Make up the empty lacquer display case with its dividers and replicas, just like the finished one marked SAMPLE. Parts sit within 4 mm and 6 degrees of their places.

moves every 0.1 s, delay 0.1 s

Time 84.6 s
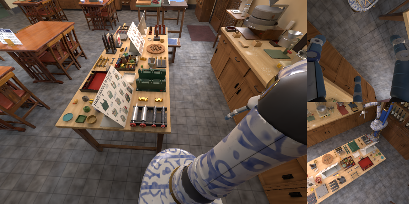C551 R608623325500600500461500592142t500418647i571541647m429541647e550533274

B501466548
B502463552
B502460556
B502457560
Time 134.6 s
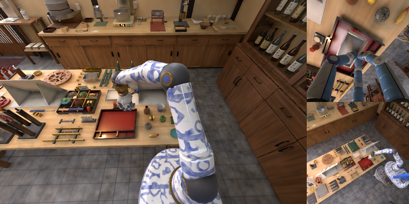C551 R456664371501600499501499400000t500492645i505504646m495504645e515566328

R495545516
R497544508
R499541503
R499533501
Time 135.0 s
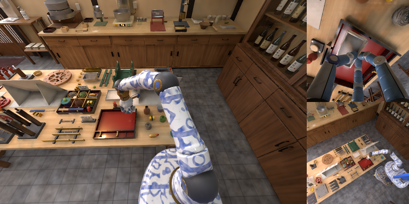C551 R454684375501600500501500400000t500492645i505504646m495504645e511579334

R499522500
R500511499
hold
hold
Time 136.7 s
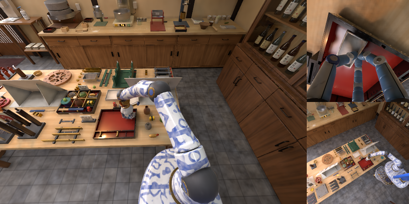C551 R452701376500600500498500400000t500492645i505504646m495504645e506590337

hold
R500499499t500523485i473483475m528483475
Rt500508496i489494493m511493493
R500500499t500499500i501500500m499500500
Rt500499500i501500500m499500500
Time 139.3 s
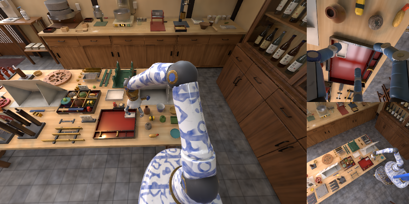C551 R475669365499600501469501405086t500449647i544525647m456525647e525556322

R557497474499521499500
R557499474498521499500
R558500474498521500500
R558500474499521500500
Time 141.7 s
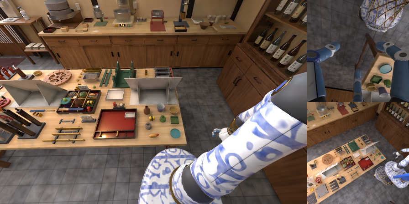C551 R593668312500600500403500523089t500448647i546526647m454526647e562537281

hold
R500499501
hold
R500500501
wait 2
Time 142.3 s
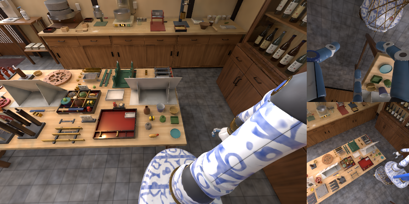C551 R593668312500600500403500523089t500448647i546526647m454526647e562537281

hold
B495497500
B486491499
B477486498
B469482497
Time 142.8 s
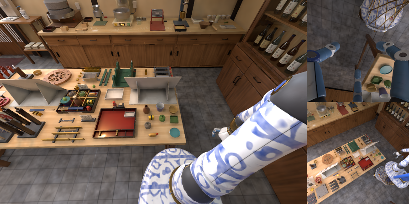C551 R593668312500600499403500523089t500448647i546526647m454526647e564537279

B465479497
B463478497
B464478497
B469481498
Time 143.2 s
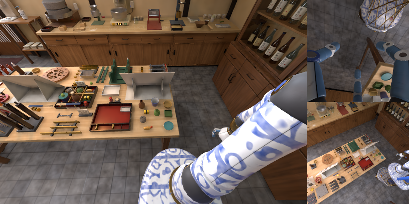C551 R593668313500600500403500523089t500448647i546526647m454526647e563537279

B476486498
B486491498
B494496500
B499497504
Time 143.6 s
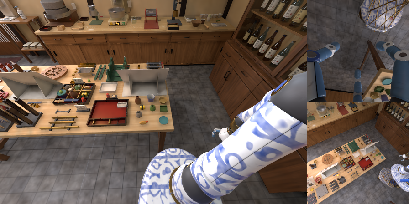C551 R593668313500600500403500523089t500448647i546526647m454526647e562537281

B500493509
B500489515
B501485520
B501481526
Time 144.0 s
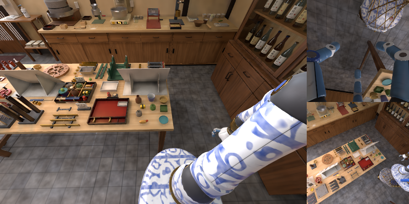C551 R593668313500600500403500523089t500448647i546526647m454526647e563537281

B501477531
B501474536
B501470541
B501466545
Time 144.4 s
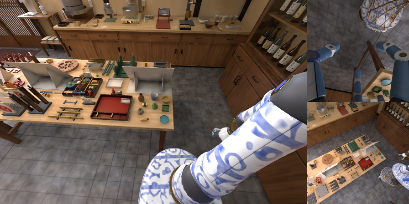C551 R593668313500600500403500523089t500448647i546526647m454526647e564537281

B502462550
B502460554
B502457558
B503454562
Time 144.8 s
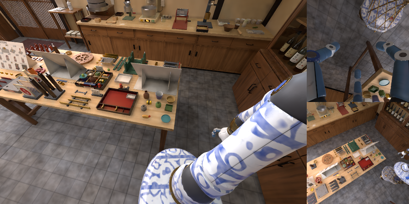C551 R593668312500600500403500523089t500448647i546526647m454526647e564537281

B503452565
B503450567
B503448570
B503447571
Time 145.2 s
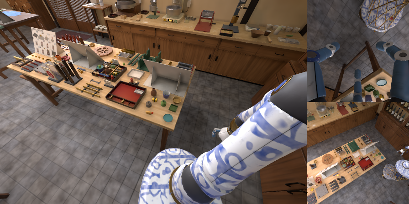C551 R593668313500600500403500523089t500448647i546526647m454526647e565537282

B504446573
B504445575
B504444576
B504444575
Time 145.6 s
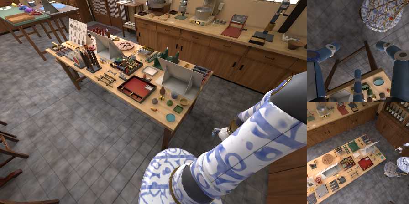C551 R593668313500600500403500523089t500448647i546526647m454526647e565537282

B504444575
B504445574
B503445573
B503446572
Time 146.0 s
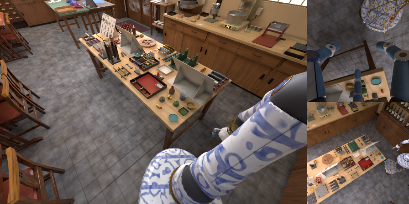C551 R593668313500600500403500523089t500448647i546526647m454526647e565537282

B504448570
B504450568
B503452565
B502454562
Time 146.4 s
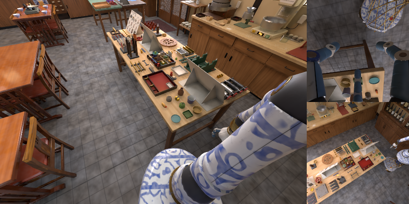C551 R593668312500600500403500523089t500448647i546526647m454526647e564537281

B502456560
B502459555
B502462551
B502465547
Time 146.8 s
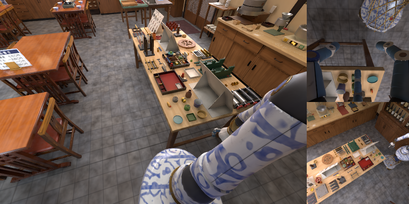C551 R593668312500600500403500523089t500448647i546526647m454526647e564537281

B501468543
B501472538
B501476532
B500480527
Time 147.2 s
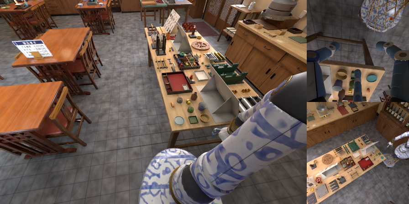C551 R593668313500600500403500523089t500448647i546526647m454526647e563537281

B500484522
B500488516
B500492510
B500496505
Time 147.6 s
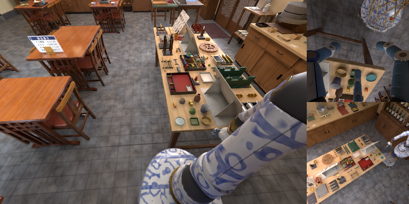C551 R593668312500600500403500523089t500448647i546526647m454526647e562537281

hold
hold
hold
hold
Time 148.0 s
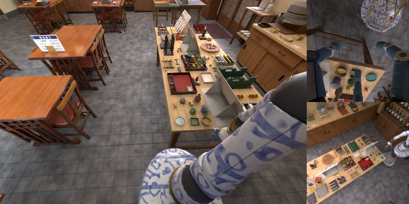C551 R593668312500600500403500523089t500448647i546526647m454526647e562537281

B500499500
B500496500
B500493500
B500490500
B501487500
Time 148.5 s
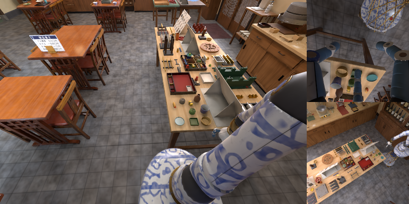C551 R593668312500600500403500523089t500448647i546526647m454526647e563537281

B501483501
B500479501
B500476500
B501474500
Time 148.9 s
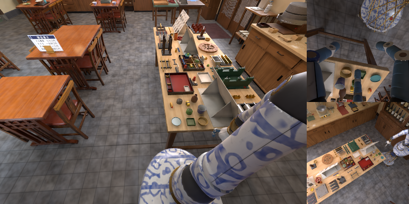C551 R593668313500600500403500523089t500448647i546526647m454526647e564537281

B501471501
B501468501
B501465500
B501462500
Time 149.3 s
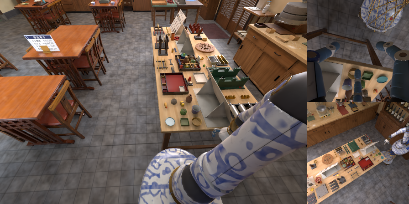C551 R593668313500600500403500523089t500448647i546526647m454526647e564537281

B501460501
B501457501
B501455501
B501453501
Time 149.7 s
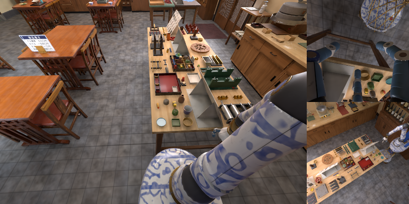C551 R593668313500600500403500523089t500448647i546526647m454526647e565537281

B501451501
B501449501
B501448500
B501447500
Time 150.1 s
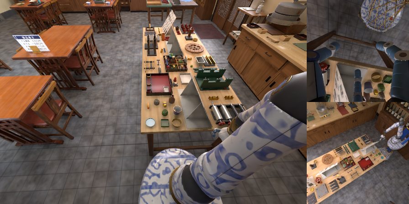C551 R593668312500600500403500523089t500448647i546526647m454526647e565537281

B502446501
B502444501
B501443501
B501443501
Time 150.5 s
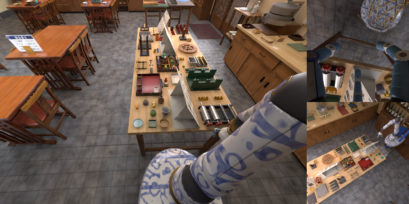C551 R593668312500600500403500523089t500448647i546526647m454526647e566537281

B502442501
B502442501
B501441501
B501442501
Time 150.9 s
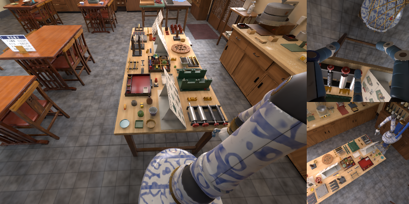C551 R593668312500600500403500523089t500448647i546526647m454526647e566537281

B502443501
B502443501
B501444501
B501444501
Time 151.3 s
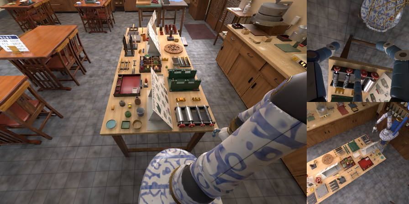C551 R593668312500600500403500523089t500448647i546526647m454526647e566537281

B501445501
B501446501
B502448501
B502450501
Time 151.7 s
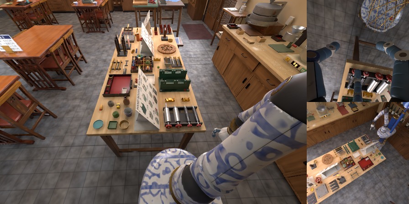C551 R593668313500600500403500523089t500448647i546526647m454526647e565537281

B501452501
B501454501
B501455500
B501457500
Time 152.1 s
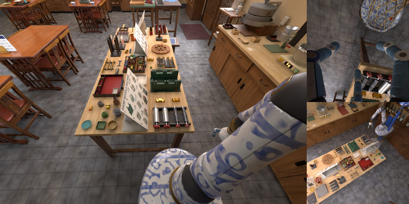C551 R593668313500600500403500523089t500448647i546526647m454526647e565537281

B501461501
B501463501
B501465501
B501468500
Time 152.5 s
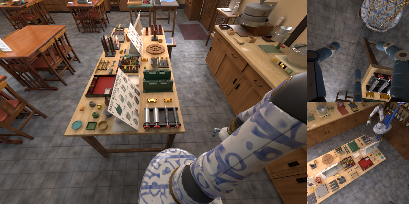C551 R593668313500600500403500523089t500448647i546526647m454526647e564537281

B501471500
B500474501
B500477501
B501480500
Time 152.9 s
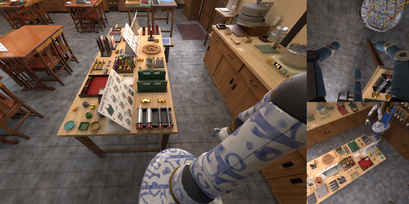C551 R593668312500600500403500523089t500448647i546526647m454526647e563537281

B501484500
B500487500
B500490500
B500493500
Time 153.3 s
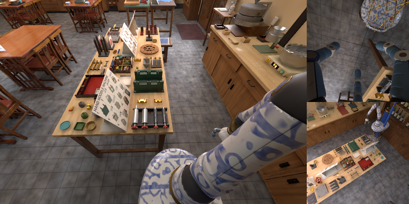C551 R593668313500600500403500523089t500448647i546526647m454526647e563537281

hold
B500498502
B500495506
B500491512
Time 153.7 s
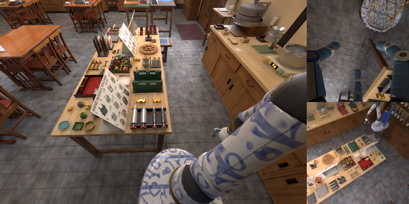C551 R593668313500600500403500523089t500448647i546526647m454526647e563537281

B500488518
B500483523
B501479529
B501475535
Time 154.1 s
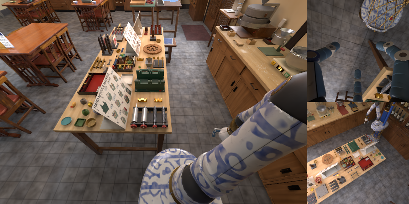C551 R593668313500600500403500523089t500448647i546526647m454526647e564537281

B501471540
B501467544
B502464549
B502461554
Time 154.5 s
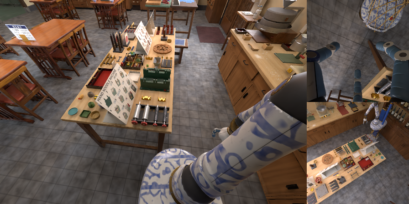C551 R593668313500600500403500523089t500448647i546526647m454526647e564537282

B502458558
B503454563
B503452565
B503451567
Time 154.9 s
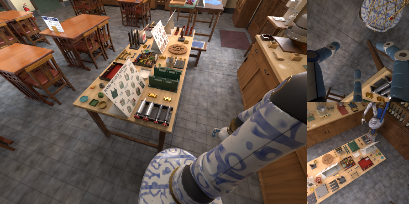C551 R593668313500600500403500523089t500448647i546526647m454526647e564537282

B503449571
B503447573
B504446574
B504445575
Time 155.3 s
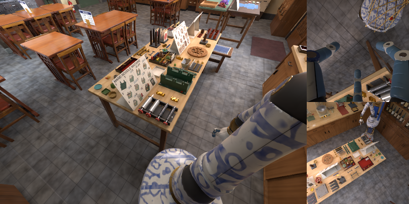C551 R593668313500600500403500523089t500448647i546526647m454526647e564537282

B504444577
B504444577
B504444577
B504444576
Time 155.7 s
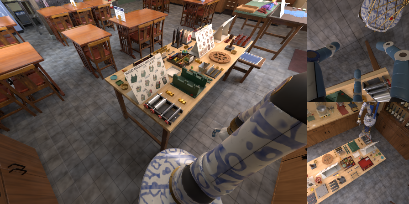C551 R593668313500600500403500523089t500448647i546526647m454526647e565537282

B503446574
B503447573
B504448572
B504450569
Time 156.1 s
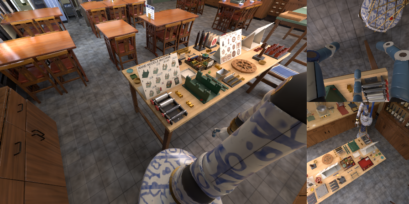C551 R593668313500600500403500523089t500448647i546526647m454526647e565537282

B503452566
B502454563
B502457559
B502460555
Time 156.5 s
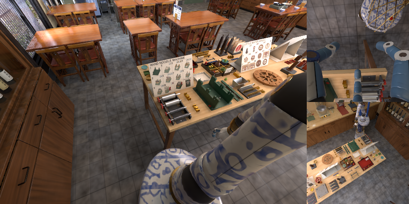C551 R593668313500600500403500523089t500448647i546526647m454526647e564537282

B502463550
B501466546
B501470542
B501474536
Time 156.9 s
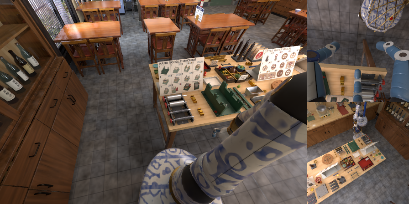C551 R593668312500600500403500523089t500448647i546526647m454526647e563537281

B501477531
B501481525
B500486519
B500490514
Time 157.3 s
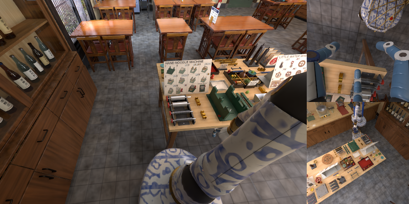C551 R593668312500600500403500523089t500448647i546526647m454526647e563537281

B500494508
hold
hold
hold
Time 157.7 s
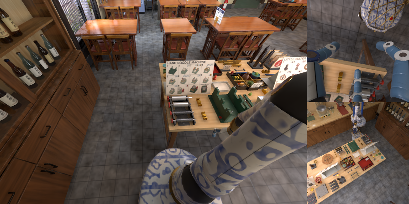C551 R593668312500600500403500523089t500448647i546526647m454526647e562537281

B500498500
B501495500
B502492500
B503489500
